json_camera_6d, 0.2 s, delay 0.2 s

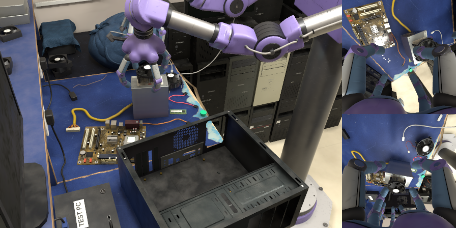R -108 -272 1405, 2 89 45, 90 18 -41, 104, tips 0 -62 179, 62 0 178, 0 62 178, -62 0 179. L -90 -129 1228, -4 64 77, -53 -66 53, 108, tips 0 64 179, 64 0 179, 0 -64 179, -64 0 179. Camera 1681, 0 -78 -63
{"right": {"position": [-0.108, -0.272, 1.405], "rotation": [0.444, -0.412, 0.796, 0.896, 0.183, -0.405], "gripper": 0.104, "thumb": [0.000, -0.062, 0.179], "index": [0.062, 0.000, 0.178], "middle": [0.000, 0.062, 0.178], "ring": [-0.062, 0.000, 0.179]}, "left": {"position": [-0.090, -0.129, 1.228], "rotation": [-0.847, 0.387, -0.366, -0.531, -0.662, 0.529], "gripper": 0.108, "thumb": [0.000, 0.064, 0.179], "index": [0.064, 0.000, 0.179], "middle": [0.000, -0.064, 0.179], "ring": [-0.064, 0.000, 0.179]}}

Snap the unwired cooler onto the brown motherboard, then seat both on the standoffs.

{"right": {"position": [-0.122, -0.324, 1.461], "rotation": [0.547, -0.359, 0.756, 0.835, 0.298, -0.463], "gripper": 0.104, "thumb": [0.000, -0.063, 0.179], "index": [0.062, 0.000, 0.178], "middle": [0.000, 0.062, 0.179], "ring": [-0.062, 0.000, 0.179]}, "left": {"position": [-0.087, -0.188, 1.291], "rotation": [-0.854, 0.424, -0.301, -0.519, -0.665, 0.537], "gripper": 0.108, "thumb": [0.000, 0.064, 0.179], "index": [0.064, 0.000, 0.179], "middle": [0.000, -0.064, 0.179], "ring": [-0.064, 0.000, 0.178]}}
